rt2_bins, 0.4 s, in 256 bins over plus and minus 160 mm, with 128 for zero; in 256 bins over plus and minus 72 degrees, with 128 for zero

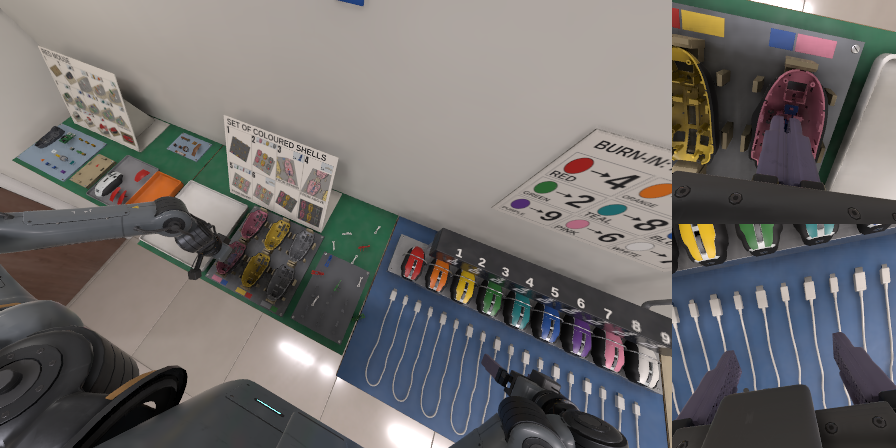R 296 -403 147, 34 0 -94, 0 -100 0, 94. L 248 444 45, 0 0 -100, 1 100 0, 4. Base. Head 25 66. Camera 214 25 794, 37 17 -91, 42 -91 0

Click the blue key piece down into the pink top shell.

0 128 128 128 128 128 128 0 127 127 118 128 128 128 236 128 128 128 128 128
